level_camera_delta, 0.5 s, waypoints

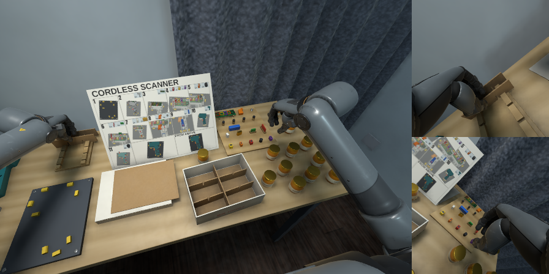R 244 445 454, 4 100 9, -36 -7 93, 18, tips 17 30 123, 25 64 124, 6 64 125, -13 40 67. L -539 542 500, -3 100 8, 20 9 -98, 13, tips 17 -32 123, 25 -62 124, 6 -61 124, -13 -40 67. Base. Camera 610, 0 74 67, 100 0 0

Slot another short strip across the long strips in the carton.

R500500500500500500501t500500500i500500500m500500500r500500500 L500515500500500500499t499500500i500501501m500500500r500500499 B500500500
